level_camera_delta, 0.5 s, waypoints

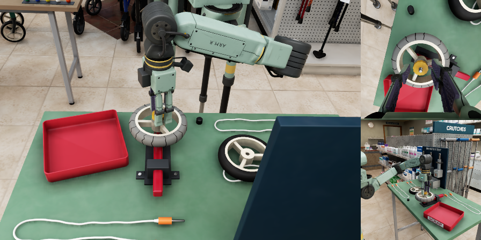R -27 551 623, 0 100 0, 43 0 -90, 49. Camera 670, 4 68 73, 100 -6 0

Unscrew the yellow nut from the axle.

R500500500500500500475
